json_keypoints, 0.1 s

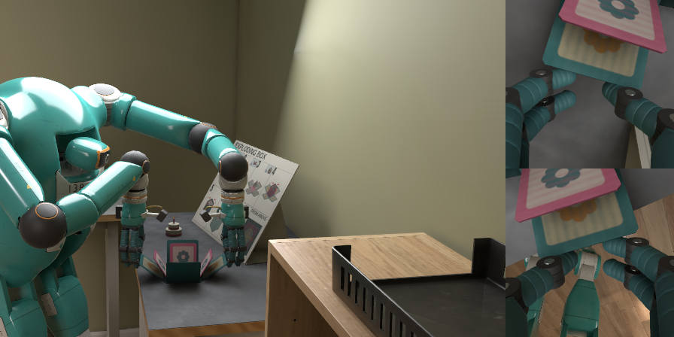R 323 -51 49, 0 -1 -100, 25 -97 1, 21, tips 0 -19 145, 12 19 147, -12 19 147. L 533 63 48, 1 0 -100, -68 73 -1, 22, tips 0 19 146, 12 -20 147, -12 -19 147. Base. Camera 1119 -1318 593, -35 91 -20, 93 37 3
{"right": {"points": [322.8, -50.3, 169.0, 317.6, -31.6, 48.8, 327.7, -71.2, 49.2], "thumb": [0.0, -18.9, 144.9], "index": [11.5, 19.0, 147.2], "middle": [-11.5, 19.0, 146.6]}, "left": {"points": [532.8, 63.1, 168.4, 519.3, 78.2, 48.3, 547.7, 47.4, 48.5], "thumb": [0.0, 19.4, 145.8], "index": [11.5, -19.6, 146.8], "middle": [-11.5, -19.4, 146.5]}, "base": [0.0, 0.0, 0.000]}

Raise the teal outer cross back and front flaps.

{"right": {"points": [331.3, -46.8, 176.2, 327.1, -25.6, 56.1, 338.5, -67.8, 56.3], "thumb": [0.0, -21.3, 145.6], "index": [11.5, 19.4, 146.6], "middle": [-11.5, 19.3, 146.7]}, "left": {"points": [524.2, 58.5, 176.1, 508.8, 74.1, 56.0, 538.4, 41.0, 56.2], "thumb": [0.0, 22.2, 145.7], "index": [11.5, -19.1, 147.0], "middle": [-11.5, -18.9, 147.1]}, "base": [0.1, -0.1, 0.000]}
